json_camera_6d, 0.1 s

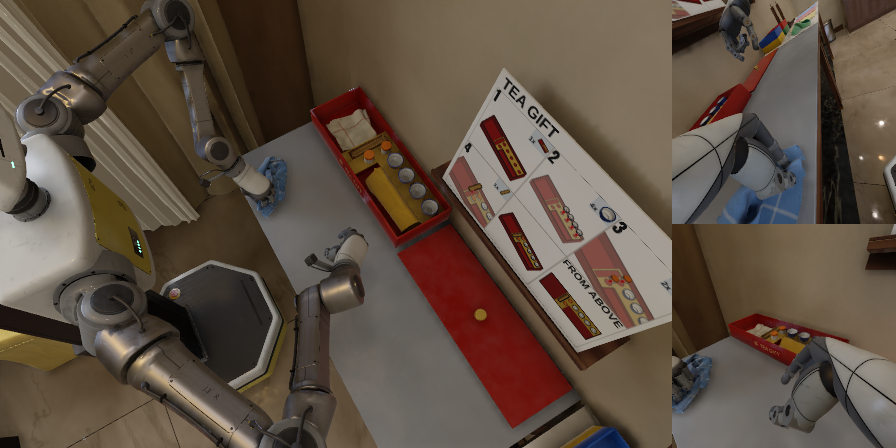R -3 50 1086, -38 -1 92, 65 -71 26, 21, tips 14 24 134, 16 77 135, 7 47 80, -11 44 72. L -225 -63 1291, 6 39 92, -88 -41 24, 0, tips 16 -38 134, 18 -54 135, 7 -47 80, -11 -43 71. Base. Camera 1169, -6 -39 -92
{"right": {"position": [-0.003, 0.050, 1.086], "rotation": [-0.653, -0.704, -0.278, 0.653, -0.710, 0.263], "gripper": 0.021, "thumb": [0.014, 0.024, 0.134], "index": [0.016, 0.077, 0.135], "middle": [0.007, 0.047, 0.080], "ring": [-0.011, 0.044, 0.072]}, "left": {"position": [-0.225, -0.063, 1.291], "rotation": [-0.468, 0.825, -0.317, -0.881, -0.409, 0.236], "gripper": 0.000, "thumb": [0.016, -0.038, 0.134], "index": [0.018, -0.054, 0.135], "middle": [0.007, -0.047, 0.080], "ring": [-0.011, -0.043, 0.071]}, "base": [0.000, 0.000, 0.000]}

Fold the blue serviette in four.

{"right": {"position": [-0.003, 0.050, 1.086], "rotation": [-0.653, -0.704, -0.278, 0.653, -0.710, 0.263], "gripper": 0.021, "thumb": [0.015, 0.025, 0.134], "index": [0.016, 0.077, 0.135], "middle": [0.007, 0.047, 0.080], "ring": [-0.011, 0.044, 0.071]}, "left": {"position": [-0.225, -0.063, 1.291], "rotation": [-0.468, 0.825, -0.317, -0.881, -0.409, 0.236], "gripper": 0.000, "thumb": [0.017, -0.042, 0.134], "index": [0.018, -0.052, 0.134], "middle": [0.007, -0.047, 0.081], "ring": [-0.011, -0.043, 0.071]}, "base": [0.000, 0.000, 0.000]}
